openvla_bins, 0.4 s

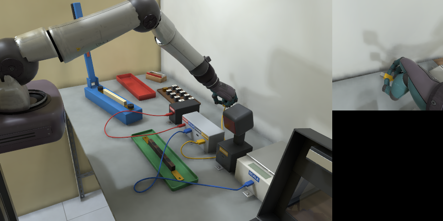R 246 -21 1168, 6 71 70, 98 9 -17, 3, tips 18 35 107, 18 60 108, 6 45 64, -10 43 57, -22 42 52. Base. Camera 583, 0 -89 -46

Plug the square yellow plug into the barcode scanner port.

128 128 128 128 128 128 0 128 129 127 128 128 127 128 128 128 128 128 128 128 128 128 128 128 128
